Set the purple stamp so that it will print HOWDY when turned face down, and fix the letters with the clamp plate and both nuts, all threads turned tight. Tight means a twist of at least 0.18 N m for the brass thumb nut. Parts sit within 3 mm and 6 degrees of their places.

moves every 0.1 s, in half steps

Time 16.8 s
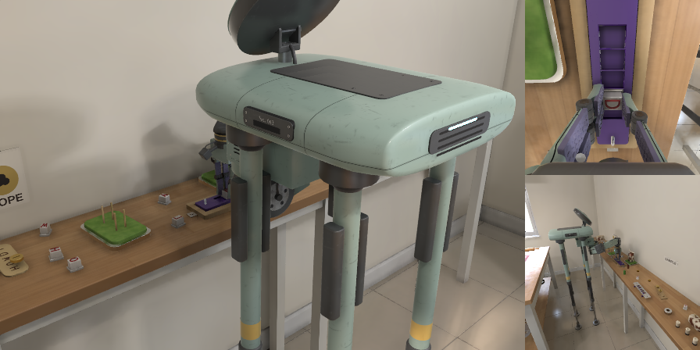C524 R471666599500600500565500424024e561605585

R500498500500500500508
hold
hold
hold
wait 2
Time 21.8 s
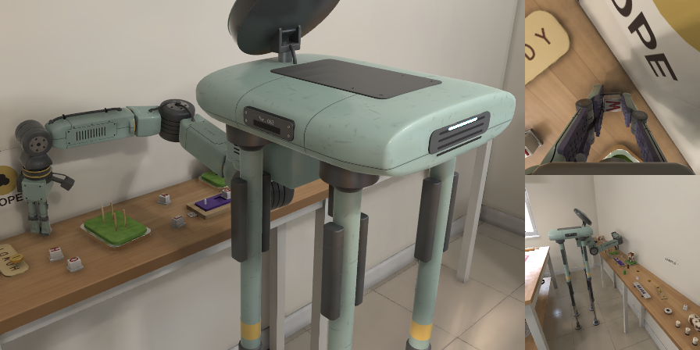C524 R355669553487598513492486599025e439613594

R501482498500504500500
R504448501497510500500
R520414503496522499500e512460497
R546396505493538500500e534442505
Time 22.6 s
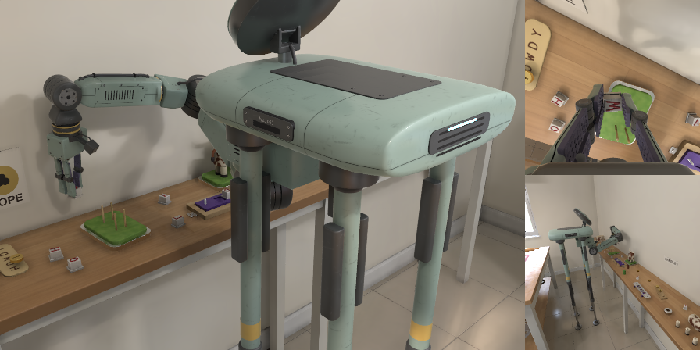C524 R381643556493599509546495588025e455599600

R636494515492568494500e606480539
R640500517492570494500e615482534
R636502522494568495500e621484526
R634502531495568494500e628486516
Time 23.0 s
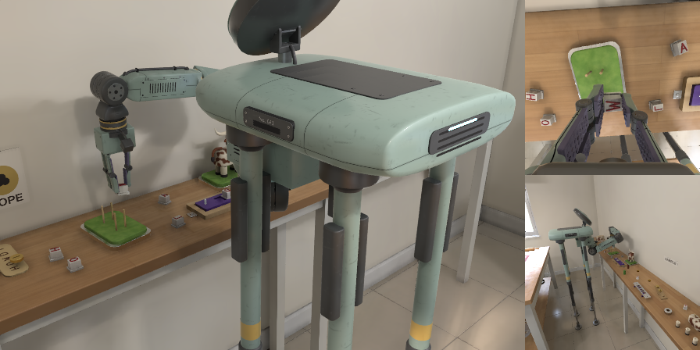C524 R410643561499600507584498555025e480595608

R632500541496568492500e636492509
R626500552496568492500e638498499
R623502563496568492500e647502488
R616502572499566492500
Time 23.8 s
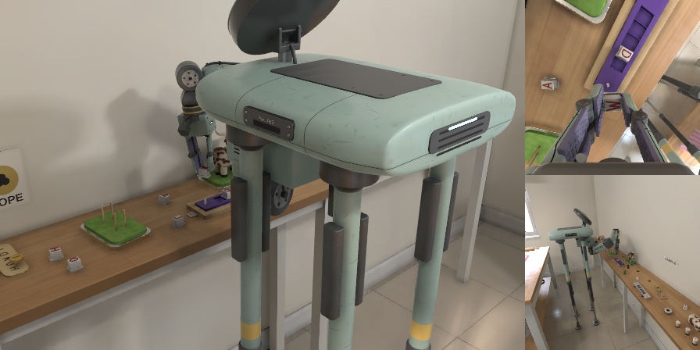C524 R460643591512599500591489459025e538597600

R600526583506564489500e586506442
R587548573507556490500e567510451
R566562555506546492500
R536560529504530495500
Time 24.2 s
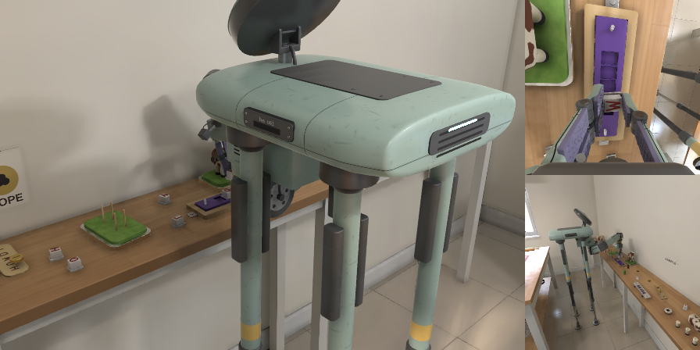C524 R476653604517598497568486428025e554600590

R512546511502516497500
R503522502
hold
hold
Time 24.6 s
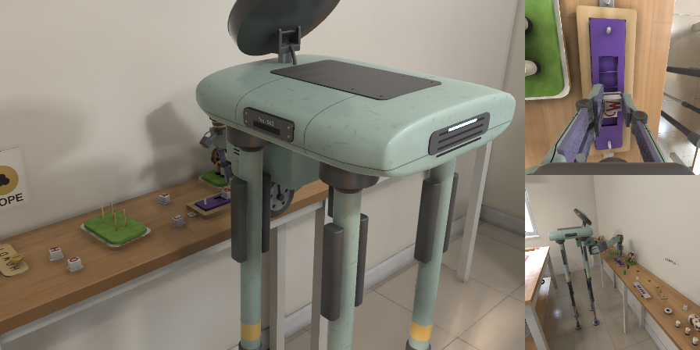C524 R477658605518598497565486425025e555602590

hold
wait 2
R499502502
hold
hold
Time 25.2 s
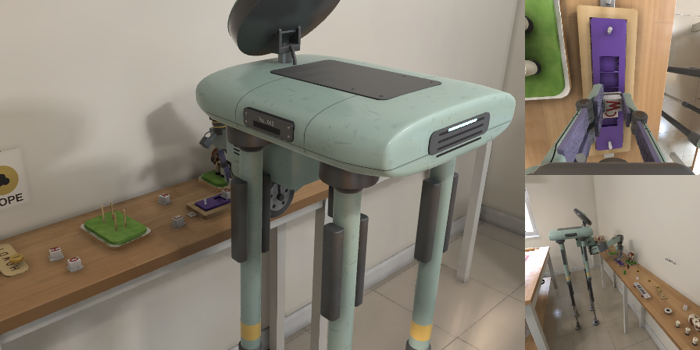C524 R477658605518598497565486425025e554602590

hold
R500516500500502500500
R500530500
R500528500
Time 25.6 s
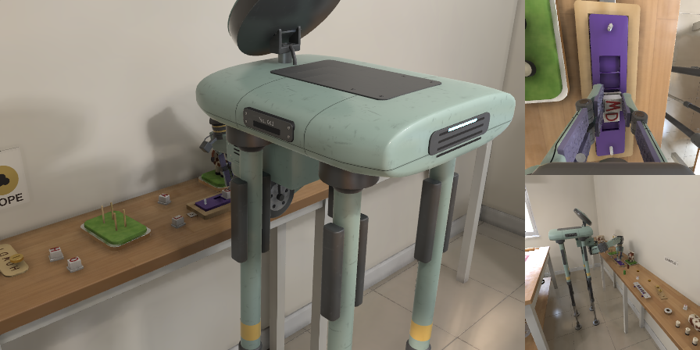C524 R477662605518598497564486425025e555603590

R500520500
R500514500
R500512500
R500508500
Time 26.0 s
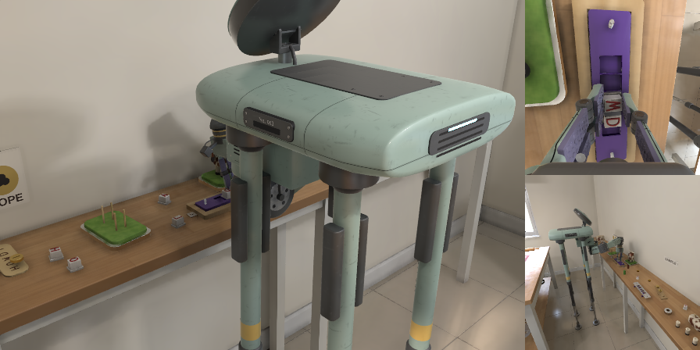C524 R477665605518598497564486424025e555605591

R500508500
hold
hold
R500500500500500500510
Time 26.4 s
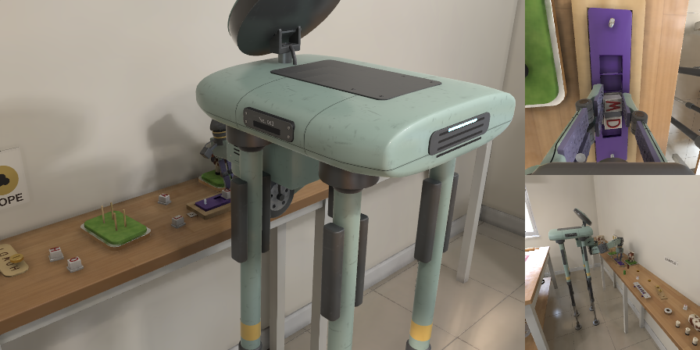C524 R477665605518598497564486424025e555606591

R500498500500500500508
hold
hold
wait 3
R500474500
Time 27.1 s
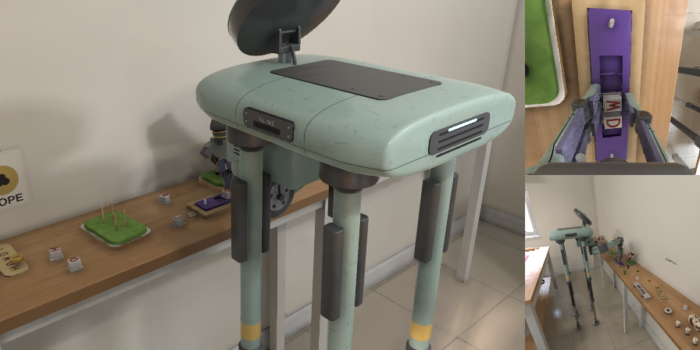C524 R477665605518598497564486424033e555606591

R498448496499500502513
R483432482499496502500e486464495
R465428466499490502500e472458504
R439442442496478502500e453462522
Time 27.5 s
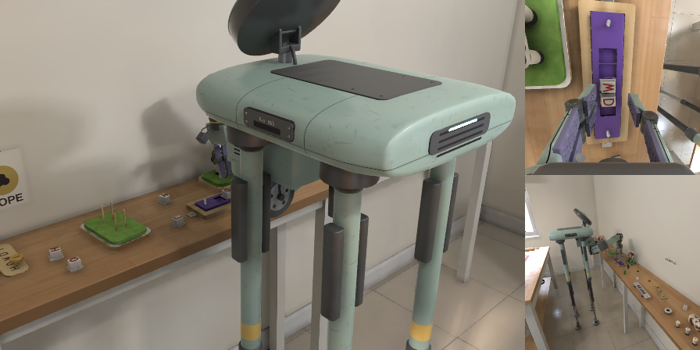C524 R473652601517599497567487427046e552599590

R420464420495466504500e434472538
R410484410494460505500e418478546
R408494406492456507500
R410500407492454507500e395498553
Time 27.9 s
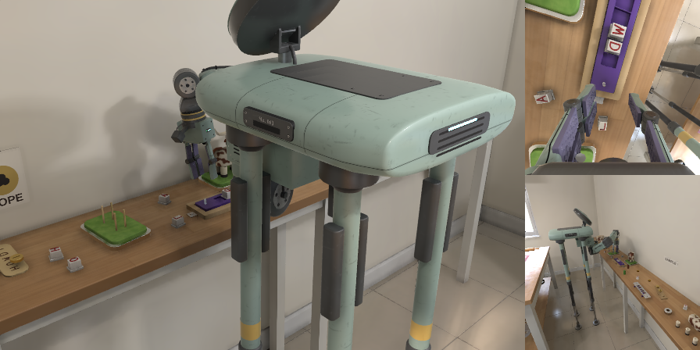C524 R455647583514599498585487449046e535593599

R409502409494454508500e378518559
R407502407495454506500e366514549
R409502409495454506500e364498528
R409500409495456506500e355514523
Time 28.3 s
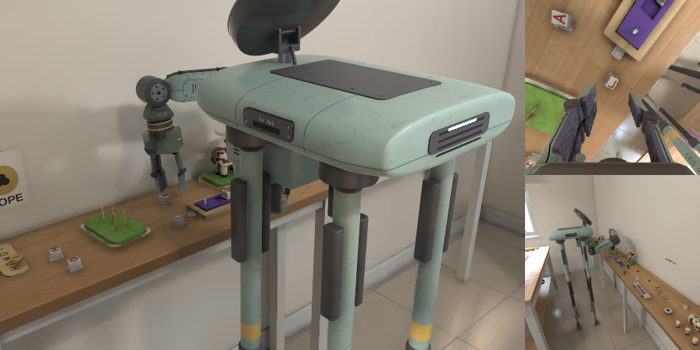C524 R436647563511599499598489481046e507594608

R407500407494454508500e346526515
R407504410495454506500
R409502409497454508500
R410500407497454508500
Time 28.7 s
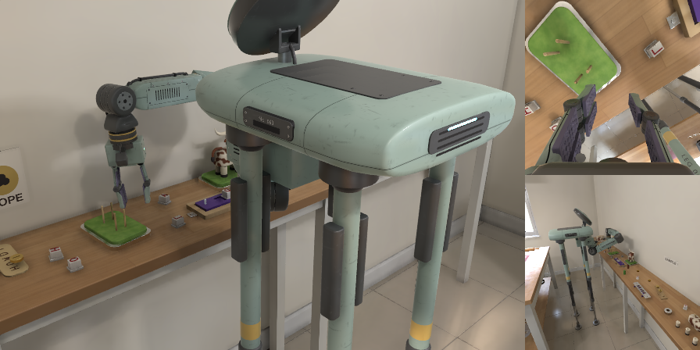C524 R416647543507600499599493515046e475596607

R407502407497454508500
R407508410498456506500
R409516409500454507500e388508439
R417532417500456507500e404516441
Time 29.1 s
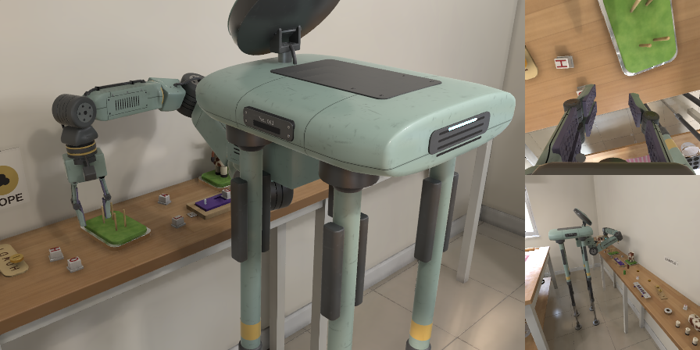C524 R397648523504600500588497547046e448597595

R432548434498462506500e425528453
R456554459498474506500
R479550482499484504500
R494532495500492503500
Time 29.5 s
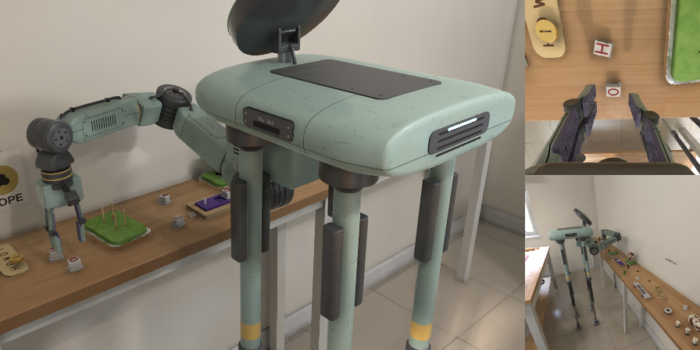C524 R387658513501600500576499564046e437603588

hold
hold
hold
R502526504499500502500
